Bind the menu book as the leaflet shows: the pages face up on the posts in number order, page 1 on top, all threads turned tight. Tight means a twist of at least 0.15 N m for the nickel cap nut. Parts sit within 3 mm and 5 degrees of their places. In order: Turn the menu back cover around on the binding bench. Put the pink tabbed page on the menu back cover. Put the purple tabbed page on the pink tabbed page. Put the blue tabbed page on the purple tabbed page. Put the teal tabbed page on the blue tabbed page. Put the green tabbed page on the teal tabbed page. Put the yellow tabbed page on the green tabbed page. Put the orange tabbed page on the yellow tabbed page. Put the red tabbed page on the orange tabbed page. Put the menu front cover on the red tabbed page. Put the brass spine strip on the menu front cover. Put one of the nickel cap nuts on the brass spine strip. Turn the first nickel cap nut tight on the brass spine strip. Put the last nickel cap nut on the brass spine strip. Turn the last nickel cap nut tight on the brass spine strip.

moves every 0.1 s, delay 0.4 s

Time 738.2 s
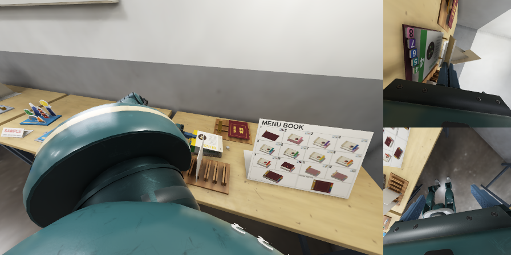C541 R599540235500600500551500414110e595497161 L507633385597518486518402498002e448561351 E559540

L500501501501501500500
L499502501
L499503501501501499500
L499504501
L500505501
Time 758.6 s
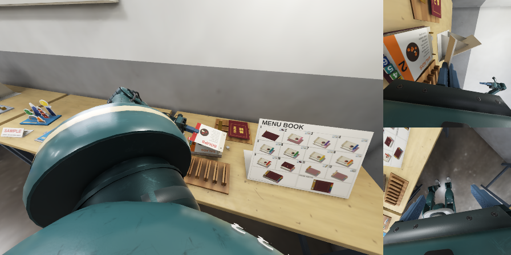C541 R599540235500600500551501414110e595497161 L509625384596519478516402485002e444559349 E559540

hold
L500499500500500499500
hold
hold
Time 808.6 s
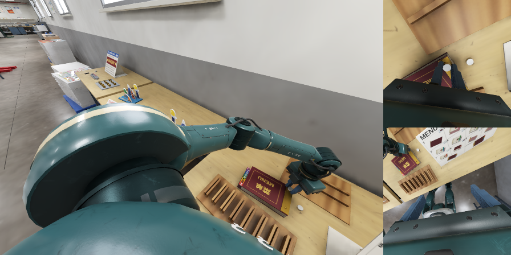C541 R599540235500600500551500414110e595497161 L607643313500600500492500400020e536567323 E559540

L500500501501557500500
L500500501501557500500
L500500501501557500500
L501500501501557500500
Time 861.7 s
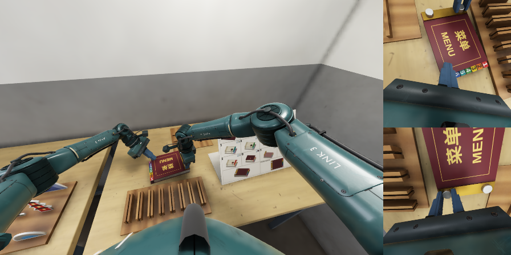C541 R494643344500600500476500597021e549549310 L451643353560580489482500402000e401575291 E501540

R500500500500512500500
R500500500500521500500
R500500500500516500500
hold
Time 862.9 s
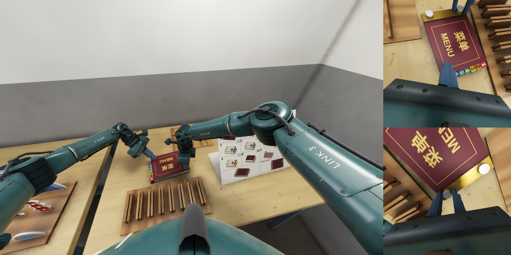C541 R494643344501600500513500599033e549548310 L450640353559580489482500402004e398573290 E501540

R513472495500500500507 L456472485500500500532
R526470490 L462476487
R536471486500500500508 L471482490
R543471484 L484490494
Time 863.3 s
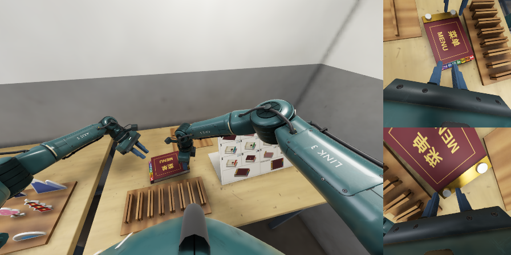C541 R495639344500600500513500599040e551544310 L438628349560579489482500402033e388567283 E501540

R544472483499500500504e544468490
R538476485e538473488
R530481488
R517490493
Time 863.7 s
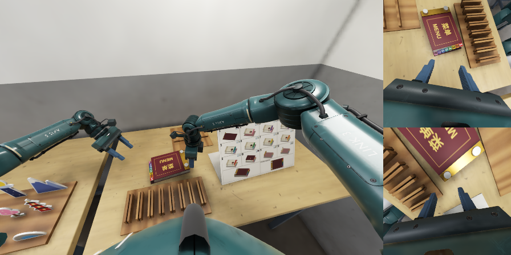C541 R506627339500600501513499599055e567531310 L423619344559580489482500402060e381562277 E501540

hold
hold
hold
R500500500
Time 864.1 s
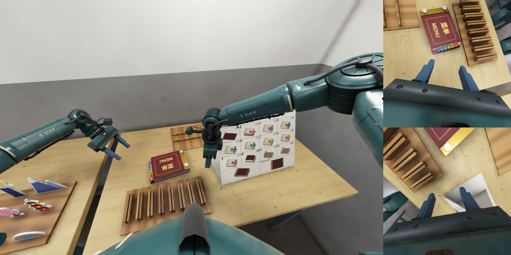C541 R521617334500600500513500599060e579522305 L423618343559580489482500402060e381562277 E501540

hold
hold
hold
hold
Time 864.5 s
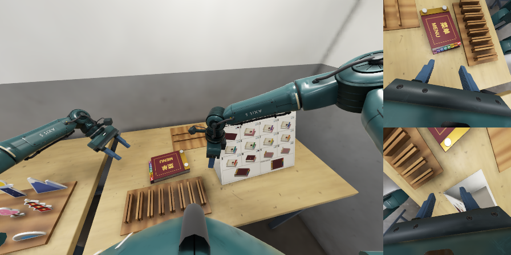C541 R522617333500600500513500599060e579522305 L423618343559580489482500402060e381562277 E501540

hold
hold
hold
hold
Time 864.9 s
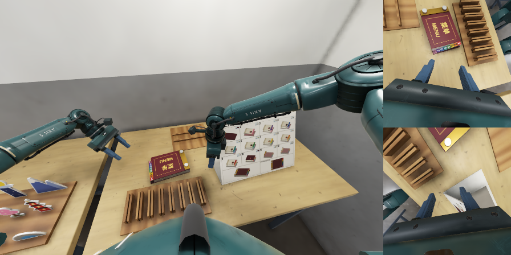C541 R522617333500600500513500599060e579522305 L423618343559580489482500402060e381562277 E501540

hold
hold
hold
hold
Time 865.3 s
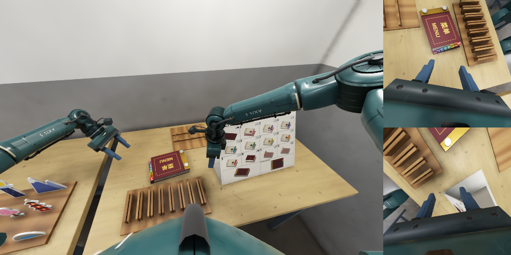C541 R522617333500600500513500599060e579522305 L423618343559580489482500402060e381562277 E501540

done
